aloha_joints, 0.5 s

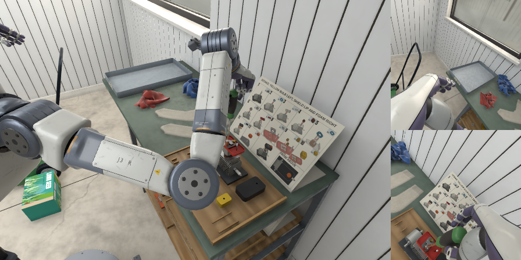R joints -9 74 45 105 61 -96 27, 423 -595 354, -1 0 -100, 86 -50 -1, 39, tips 15 20 124, 24 73 125, 6 74 126, -9 40 62, -21 40 56. L joints 47 71 -15 121 80 -73 85, 517 272 437, 25 -72 -64, -91 -41 11, 96, tips 15 12 123, 21 -106 124, 4 -106 125, -13 -107 122, -28 -104 102. Torso joints 788. Camera -219 -630 739, 75 18 -63, 23 -97 0
[0.826, 1.237, -0.261, 2.118, 1.393, -1.275, 1.486, 1.00, 0.015, 0.012, 0.123, 0.021, -0.106, 0.124, 0.004, -0.106, 0.125, -0.013, -0.107, 0.122, -0.028, -0.104, 0.102, -0.164, 1.290, 0.788, 1.835, 1.073, -1.673, 0.468, 0.40, 0.015, 0.020, 0.124, 0.024, 0.073, 0.125, 0.006, 0.074, 0.126, -0.009, 0.040, 0.062, -0.021, 0.040, 0.056, 0.788]

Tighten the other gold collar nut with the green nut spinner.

[0.823, 1.239, -0.260, 2.116, 1.394, -1.272, 1.484, 1.00, 0.015, 0.012, 0.123, 0.021, -0.106, 0.124, 0.004, -0.106, 0.125, -0.013, -0.107, 0.122, -0.028, -0.104, 0.102, -0.034, 1.460, 0.542, 1.348, 1.864, -1.647, -0.860, 0.40, 0.015, 0.020, 0.124, 0.024, 0.073, 0.125, 0.006, 0.074, 0.125, -0.010, 0.040, 0.066, -0.021, 0.039, 0.059, 0.788]
